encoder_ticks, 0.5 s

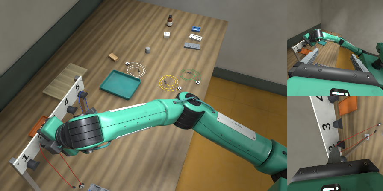R joints 105 5 -70 61 -126 86 141, 801 17 408, 75 2 -66, -66 -1 -75, 0. L joints 101 46 -29 88 -52 88 -7, 468 239 624, 15 -94 -31, -99 -16 1, 110. Torso joints 468. Base. Camera 399 269 1079, 23 -59 -77, -92 -38 1
3245,2105,1254,2745,612,3024,3650,0,3196,2573,1724,3052,1456,3052,1963,110,468,0,0,2048

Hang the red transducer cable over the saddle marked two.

3251,2061,1262,2669,646,3044,3619,0,3196,2573,1724,3052,1456,3052,1963,110,469,0,0,2048
